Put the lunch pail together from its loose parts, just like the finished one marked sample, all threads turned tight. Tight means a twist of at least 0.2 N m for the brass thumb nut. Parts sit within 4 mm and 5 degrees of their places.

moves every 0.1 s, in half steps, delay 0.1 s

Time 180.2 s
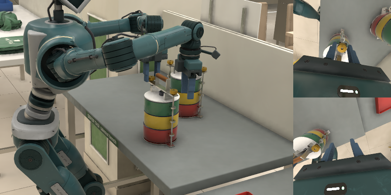C521 R536635603498600501525501403050e482586551 L507642664500600499586500551035e494601736

L500498500500414500500
L500498500500394500500
R500500500 L500500500499390502500
L500500500499390502500
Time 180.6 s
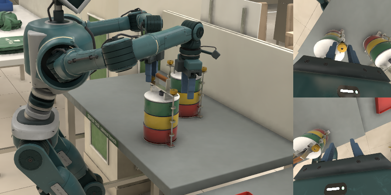C521 R536635603498600501525501403050e482586551 L507641663501600499541500591035e493599736

L502500501499390502500
L500500500499390502500
L500500500499390502500e496480500
L500500500501390503500
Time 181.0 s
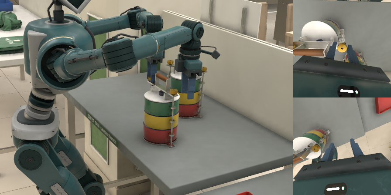C521 R536635603498600501525501403050e482586551 L507641663500600499463501593035e493597737

L500500500501390503500
L500500500500390500500
L500500500500390500500
L500500500500390500500
